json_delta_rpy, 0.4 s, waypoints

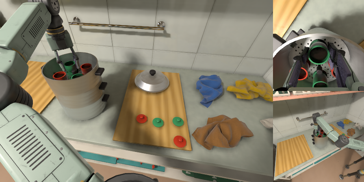R 798 239 223, 0 0 -100, 43 -90 0, 49. Base. Camera 238 -10 559, 72 -9 -69, -12 -99 0

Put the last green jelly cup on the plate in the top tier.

{"arm": {"position": {"x": 0.2, "y": 0.0, "z": -6.2}, "rotation": {"roll": -0.1, "pitch": 0.0, "yaw": 0.0}, "grip": 0.53}}
